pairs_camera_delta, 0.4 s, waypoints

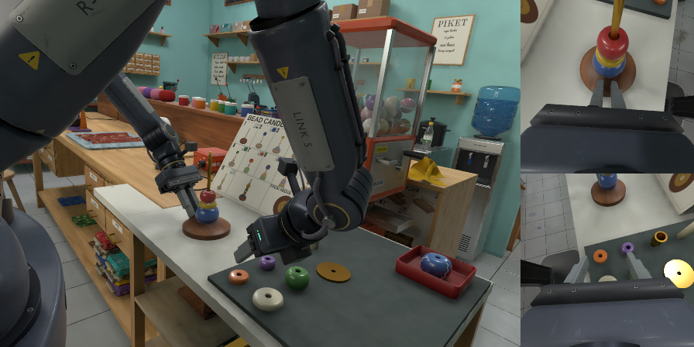R 1 135 556, -43 49 76, 85 -7 53, 71. L -170 98 824, 46 87 -16, -59 16 -79, 13. Base. Camera 355, 9 -96 -26

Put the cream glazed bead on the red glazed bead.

R: position x=+28 y=+28 z=-50 rotation rx=-0.2 ry=-0.1 rz=+0.1 | L: position x=-1 y=+7 z=+1 rotation rx=+0.2 ry=-0.2 rz=+0.4 | base forward=+0 left=+0 turn_left=+0.0
